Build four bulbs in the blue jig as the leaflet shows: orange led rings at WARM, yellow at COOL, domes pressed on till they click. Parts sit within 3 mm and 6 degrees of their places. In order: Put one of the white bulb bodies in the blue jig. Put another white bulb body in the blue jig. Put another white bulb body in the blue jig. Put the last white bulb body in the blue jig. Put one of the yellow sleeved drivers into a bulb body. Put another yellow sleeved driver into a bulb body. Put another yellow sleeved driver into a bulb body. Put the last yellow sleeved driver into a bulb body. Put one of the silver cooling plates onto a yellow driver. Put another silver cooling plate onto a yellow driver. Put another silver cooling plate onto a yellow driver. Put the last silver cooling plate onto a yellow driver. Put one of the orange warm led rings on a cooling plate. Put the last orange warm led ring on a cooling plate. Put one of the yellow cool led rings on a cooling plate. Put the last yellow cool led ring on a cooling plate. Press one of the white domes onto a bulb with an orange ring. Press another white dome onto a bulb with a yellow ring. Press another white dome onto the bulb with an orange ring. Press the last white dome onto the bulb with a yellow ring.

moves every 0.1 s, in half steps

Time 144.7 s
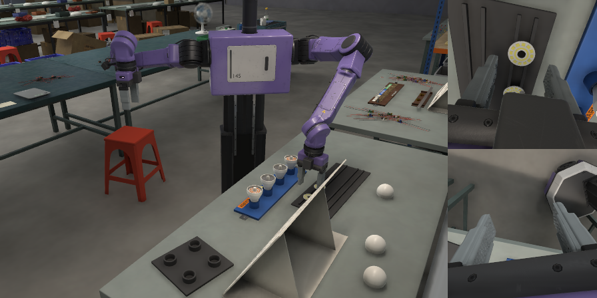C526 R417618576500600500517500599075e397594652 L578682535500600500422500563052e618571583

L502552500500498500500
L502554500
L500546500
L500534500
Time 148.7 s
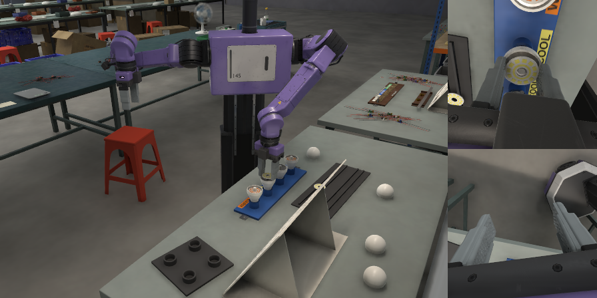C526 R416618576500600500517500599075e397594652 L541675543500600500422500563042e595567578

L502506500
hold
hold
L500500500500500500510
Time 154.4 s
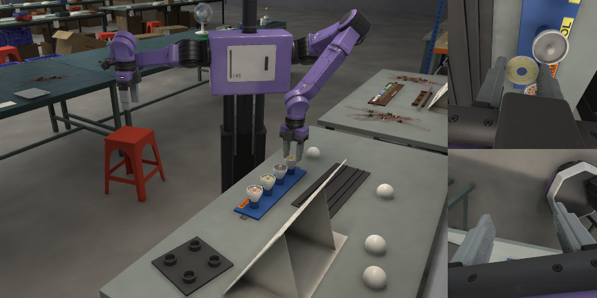C526 R416618576500600500517500599075e397594652 L563665561501600500422501563042e615550589

L441476519
L467488510
hold
L498500500
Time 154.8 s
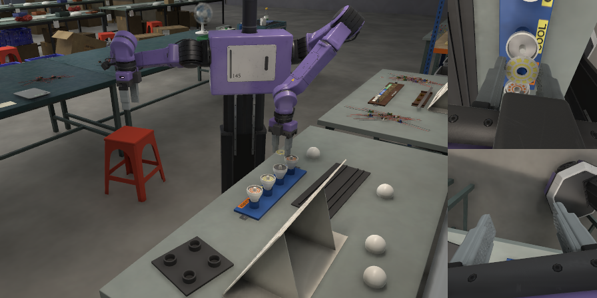C526 R416618576500600500517500599075e397594652 L555662564500600500423500563042e610548588

hold
hold
L500512500
L498526498
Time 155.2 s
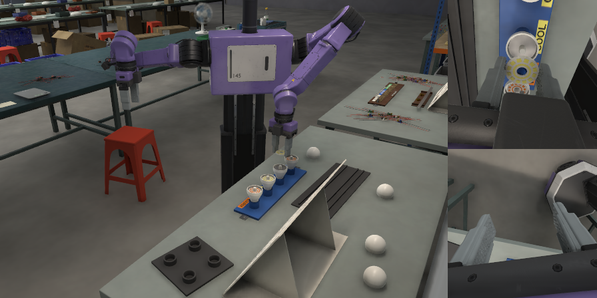C526 R417618576500600500517500599075e397594652 L555662564500600500423500563042e609548588

L498546498
L498556498e482538476
L500554498e486534479
L500542500e489526486
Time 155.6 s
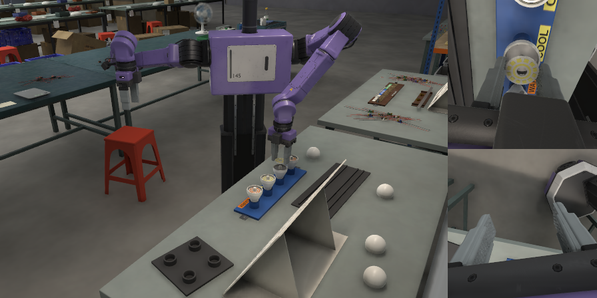C526 R416618576500600500517500599075e397594652 L555670563500600500423500563042e606554584

L500530500
L500522500
L500514500
hold
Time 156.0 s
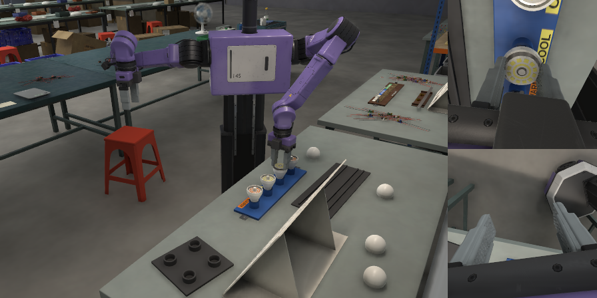C526 R417618576500600500517500599075e397594652 L555676563500600500423500563042e605557583

hold
hold
L500498500500498500510
L500498500500498500507
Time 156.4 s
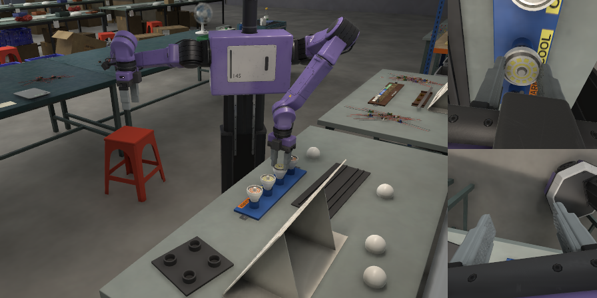C526 R417618576500600500517500599075e397594652 L555676563500600500422500563052e605557583

hold
hold
L502498500
L502484500
L504466499
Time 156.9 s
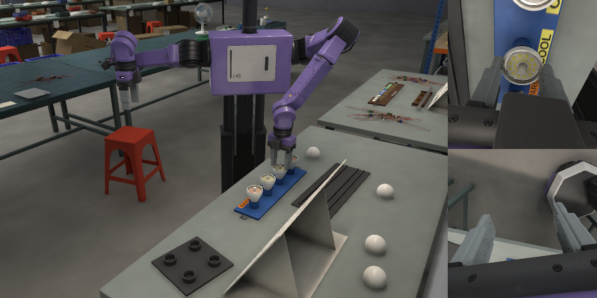C526 R417618576500600500517500599075e397594652 L555676563500600500422500563049e605556583

L517454497
L536452493
L568460487e569484532
L594474480502502500527e584494537
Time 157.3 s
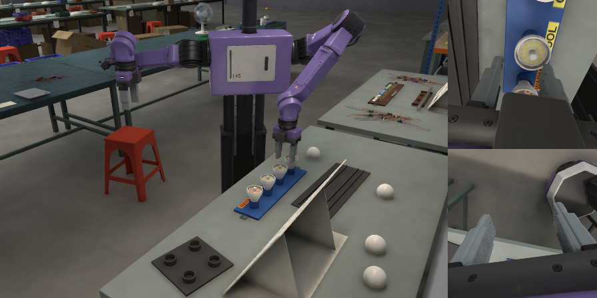C526 R416618576500600500517500599075e397594652 L560667562500600499422500563049e612551588

L614490478e590508538
L621502475e586512539
L625510476500500498500e582520541
L623516475e573524541
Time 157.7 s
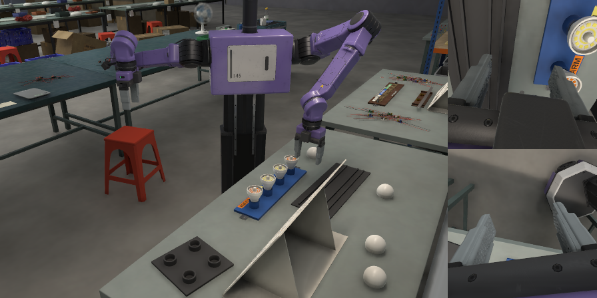C526 R417618576500600500517500599075e397594652 L582667557499600500423499563076e629553595

L623520477e569528542
L623520475e561530541
L623520477e557532540
L623520477e552534539
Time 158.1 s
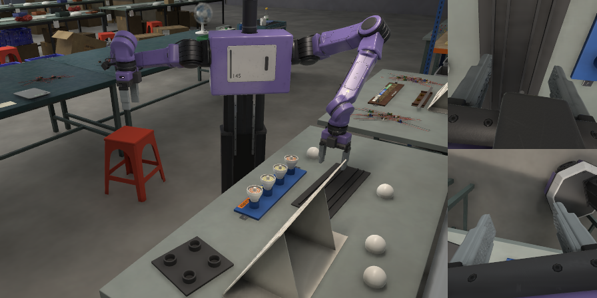C526 R417618576500600500517500599075e397594652 L604670552499600501423499563076e641559602

L623518477
L624516480500498498500
L622514479
L623514477e529538526
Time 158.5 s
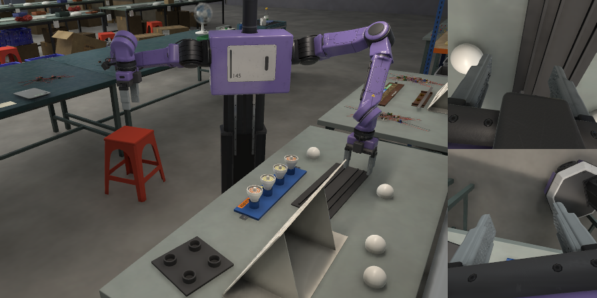C526 R417618576500600500517500599075e397594652 L626673548500600501422499563076e648564609

L619516476498498500500e524538521
L610516479e516534511
L587512482e507522504
L560508487e504520499
